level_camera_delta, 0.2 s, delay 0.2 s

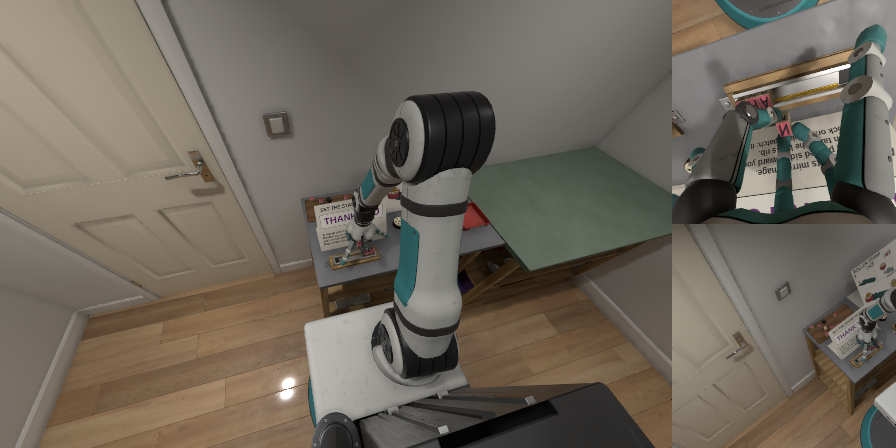R 93 754 471, 0 100 0, -57 0 82, 21, tips 0 -18 146, 105 -34 136, 10 14 146, -11 16 146, -109 -36 133. Base. Camera 818, 0 80 60, 100 0 0

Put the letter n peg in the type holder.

R503505488499499500485t500502499i503499497m499499499r502498499l500500500
